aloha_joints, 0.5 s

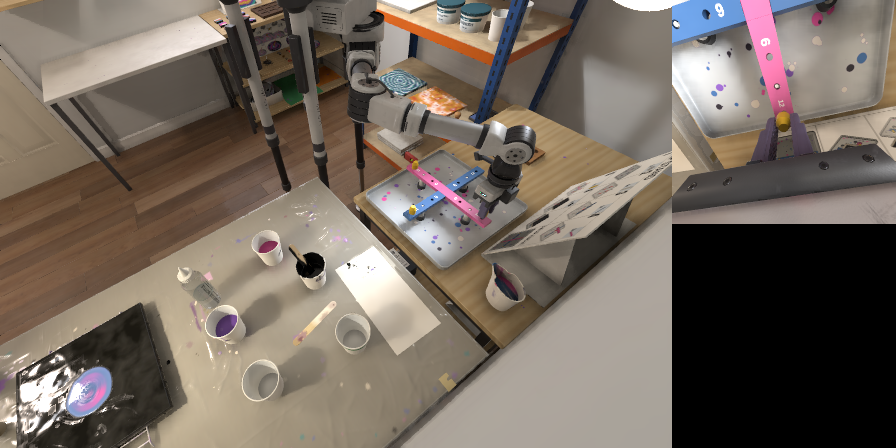R joints 66 98 -97 74 -80 85 -149, 776 -305 97, 0 1 -100, 42 91 1, 19. Torso joints 558. Base. Camera 750 -942 774, -37 48 -79, 85 51 -9
[1.159, 1.713, -1.701, 1.289, -1.391, 1.487, -2.594, 0.17, 0.558, 0.000, 0.000, 0.000]

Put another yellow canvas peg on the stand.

[1.158, 1.704, -1.708, 1.291, -1.399, 1.476, -2.592, 0.00, 0.558, 0.000, 0.000, 0.000]
